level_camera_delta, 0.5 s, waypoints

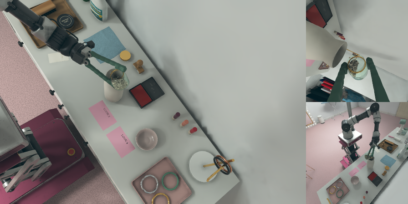R 25 875 394, 88 8 -47, 34 -80 50, 62. Camera 1143, 17 93 32, 98 -18 0

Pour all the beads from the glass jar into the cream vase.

R498501509475499494490
